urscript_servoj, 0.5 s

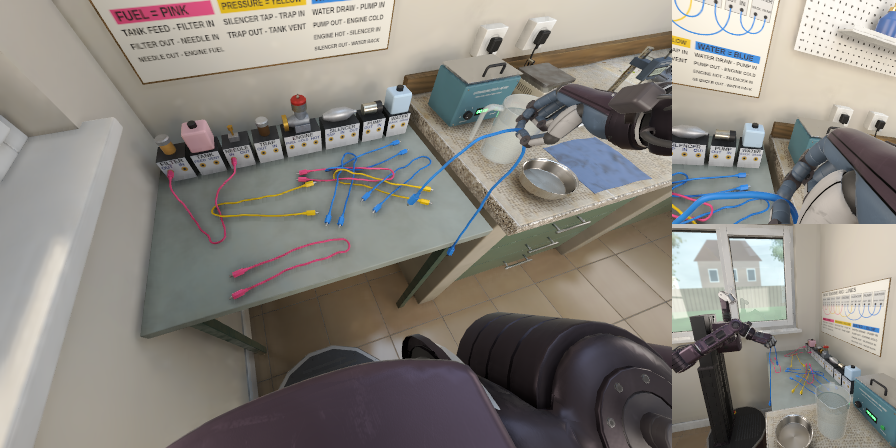R joints 109 118 -79 133 -96 62 -126, 341 -391 292, 41 32 -85, 84 -49 22, 0, tips 15 33 90, 16 45 92, 5 38 53, -8 36 47, -19 35 43. Torso joints 640. Base. Head -18 56. Camera 117 -25 528, 53 -17 -83, -31 -95 0
servoj([1.8975, 2.0602, -1.3776, 2.3174, -1.6689, 1.0889, -2.1941])
rq_move(255)
set_thumb([0.015, 0.033, 0.090])
set_index([0.016, 0.045, 0.092])
set_middle([0.005, 0.038, 0.053])
set_ring([-0.008, 0.036, 0.047])
set_little([-0.019, 0.035, 0.043])
set_torso([0.640])
set_base([0.000, 0.000, 0.0000])
set_head([-0.3114, 0.9811])

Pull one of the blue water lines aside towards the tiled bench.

servoj([2.0178, 1.9940, -1.2184, 2.2614, -1.5714, 1.0728, -2.1955])
set_thumb([0.018, 0.054, 0.075])
set_index([0.021, 0.024, 0.075])
set_ring([-0.008, 0.035, 0.047])
set_little([-0.018, 0.036, 0.042])
set_base([0.000, 0.000, -0.0005])
